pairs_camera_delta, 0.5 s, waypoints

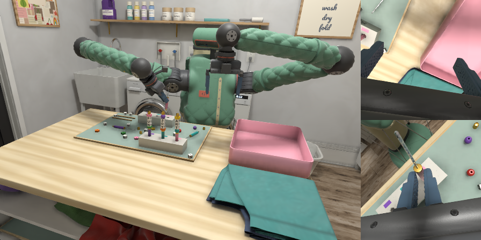R -75 -100 1126, 45 59 67, 62 35 -71, 11. L 167 -114 914, -3 93 36, 100 5 -3, 110. Camera 1322, 3 -93 -36

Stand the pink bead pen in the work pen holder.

R: position x=+4 y=+24 z=+12 rotation rx=+1.4 ry=-0.6 rz=-7.0 grip=-2 | L: position x=-1 y=+0 z=+0
